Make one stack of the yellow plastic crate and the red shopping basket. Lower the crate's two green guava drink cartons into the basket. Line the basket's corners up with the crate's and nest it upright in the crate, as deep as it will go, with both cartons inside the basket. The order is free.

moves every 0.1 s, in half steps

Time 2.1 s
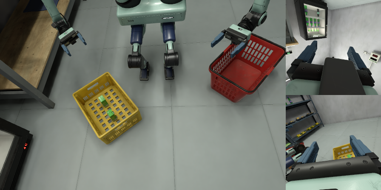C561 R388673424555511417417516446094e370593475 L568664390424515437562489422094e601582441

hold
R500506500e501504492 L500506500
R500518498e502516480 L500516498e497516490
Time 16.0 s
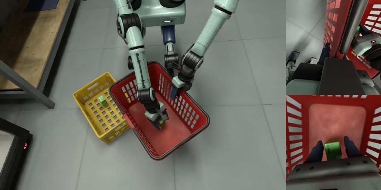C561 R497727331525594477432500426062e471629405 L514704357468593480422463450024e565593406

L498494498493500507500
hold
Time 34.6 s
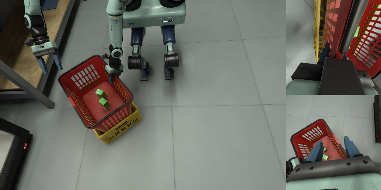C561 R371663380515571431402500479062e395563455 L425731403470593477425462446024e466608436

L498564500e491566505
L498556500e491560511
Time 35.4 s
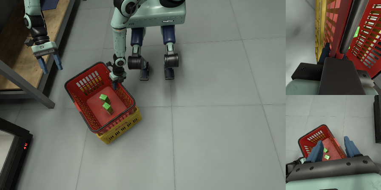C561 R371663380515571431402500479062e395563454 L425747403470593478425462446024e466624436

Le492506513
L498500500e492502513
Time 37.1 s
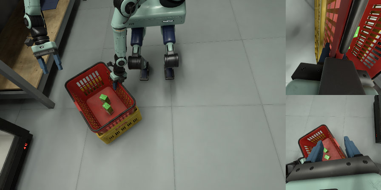C561 R371663380515571431402500479062e395563454 L426748403468592477425461446029e466625436

L498500498500500500540
L502504502500500498533
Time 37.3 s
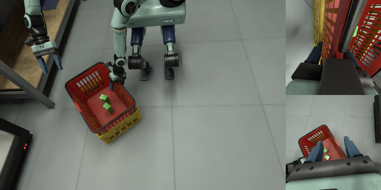C561 R371663380515571431402500479062e395563454 L425747403469592477425461446064e466624436

L502504502
hold
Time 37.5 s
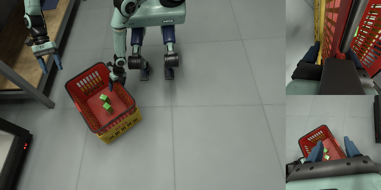C561 R371663380515571431402500479062e395563454 L425747403469592477425461446078e466624436

hold
L504492500502500498500
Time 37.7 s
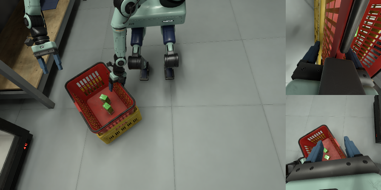C561 R371663380515571431402500479062e395563454 L425747403469592477425461446078e466625437

L506476503
L507452505
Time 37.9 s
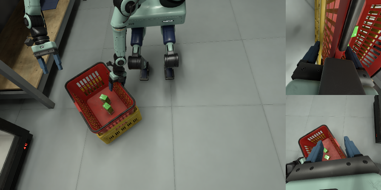C561 R371663380515571431402500479062e395563454 L426745403469592477425462446078e466623436

L511430509e488424519
L513406512e487404523
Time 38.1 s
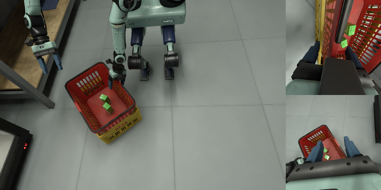C561 R371663380515571431402500479062e395563454 L427741404469593478425462446078e465618436

L513388512e495386528
L511374507e505378523
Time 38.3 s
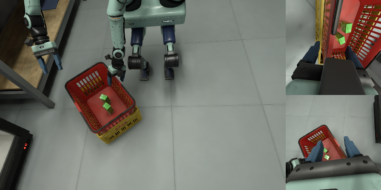C561 R371663380515571431402500479062e395563454 L428733405469592477425462446078e464609439

L510366499e521374512
L518368486
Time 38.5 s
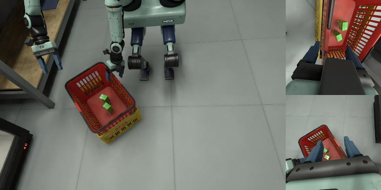C561 R371663380515571431402500479062e395563454 L429719405469592478425462446078e465599441

L530376467
L544392451
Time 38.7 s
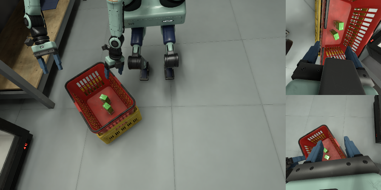C561 R371663380515571431402500479062e395563454 L431709402469592477425462446078e469589439

L553410440
L556428436
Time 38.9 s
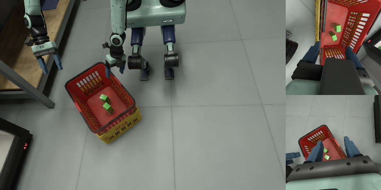C561 R371663380515571431402500479062e395563454 L435702397469593478425462446078e476582435

L554442438
L547454445
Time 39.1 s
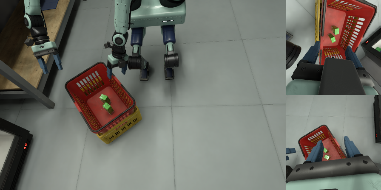C561 R371663380515571431402500479062e395563454 L440698392469593478425462446078e483578429

L540462454
L530474465
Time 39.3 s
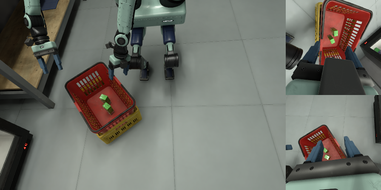C561 R371663380515571431402500479062e395563454 L443694389469593478425462446078e489576425

L516484480
hold
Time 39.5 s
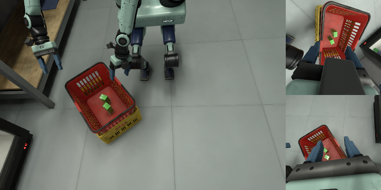C561 R371663380515571431402500479062e395563454 L444693387469593478425462446078e493575423

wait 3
L500500500
L502500500
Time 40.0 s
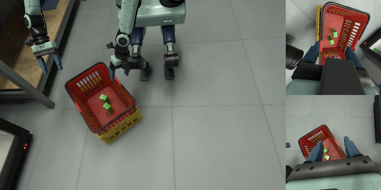C561 R371663380515571431402500479062e395563454 L444693387469593478425462446078e493574423

L504502502
hold
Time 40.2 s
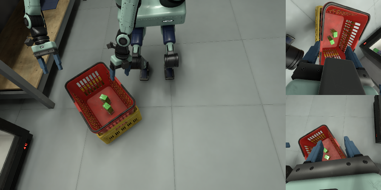C561 R371663380515571431402500479062e395563454 L445693387469593478425462446078e493574423

hold
hold
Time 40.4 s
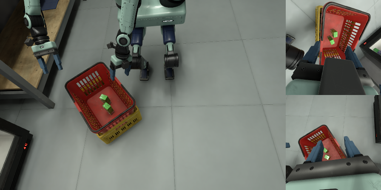C561 R371663380515571431402500479062e395563454 L445693387469593478425462446078e493574423

hold
hold
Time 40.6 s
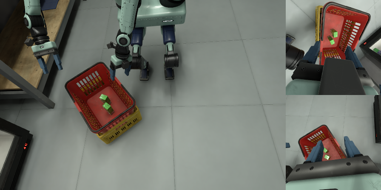C561 R371663380515571431402500479062e395563454 L445693387469593478425462446078e493574423

hold
hold
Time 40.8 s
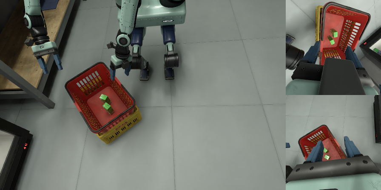C561 R371663380515571431402500479062e395563454 L445693387469593478425462446078e493574423

hold
hold
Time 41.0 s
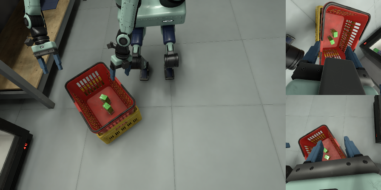C561 R371663380515571431402500479062e395563454 L445693387469593478425462446078e493574423

done
